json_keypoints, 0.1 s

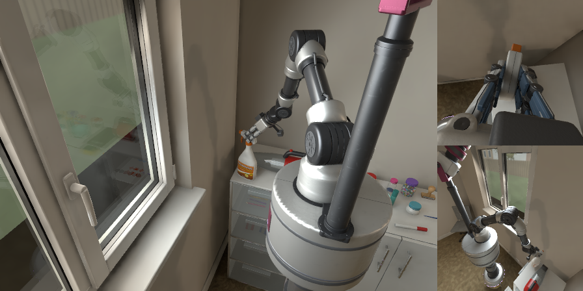R 367 -465 1138, 58 -20 -79, -32 -95 0, 24. Camera 83 748 1905, 29 -78 -55, -94 -35 0
{"arm": {"points": [298.1, -440.9, 1233.0, 374.3, -444.2, 1137.8, 360.1, -485.7, 1137.9]}}

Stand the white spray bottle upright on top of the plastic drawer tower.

{"arm": {"points": [297.3, -441.3, 1231.5, 377.9, -433.8, 1136.9, 356.4, -496.3, 1136.8]}}
